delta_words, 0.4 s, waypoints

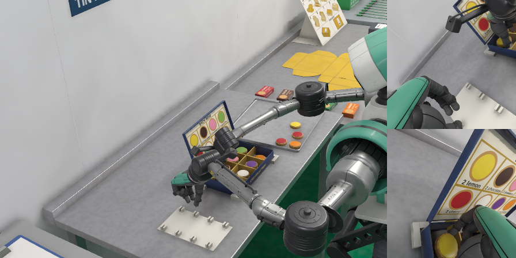R -2 1051 1488, 1 100 0, -31 1 95, 25, tips 15 19 124, 15 74 125, 6 44 67, -10 41 60, -21 40 54. L -69 959 1232, 0 100 1, 60 1 -80, 14, tips 15 -32 124, 23 -62 126, 7 -61 125, -10 -40 66, -21 -39 59. Base. Camera 1089, -4 50 86, 100 7 0

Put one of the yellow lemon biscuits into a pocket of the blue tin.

R down 8 tipaway 0 open 2t500499500i500501500m500500500r500500500l500500500 L right 0 close 1t500500500i500500500m500500500r500500500l500500500 B500500500
